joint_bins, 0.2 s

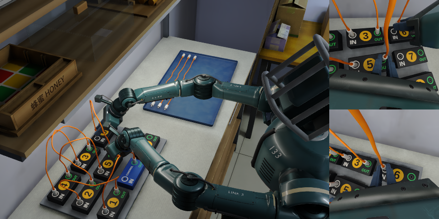R joints 85 21 -84 46 -104 50 12, 755 -186 902, 61 16 -77, 26 -97 1, 13. L joints 91 -2 -101 49 -96 45 22, 673 -95 901, 52 -37 -77, -57 -82 0, 13. Torso joints 320. Base. Camera 340 771 1882, 11 -75 -65, -99 -14 0

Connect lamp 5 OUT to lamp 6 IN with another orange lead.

127 128 127 129 127 127 130 1 126 129 127 130 126 125 130 0 128 128 128 128
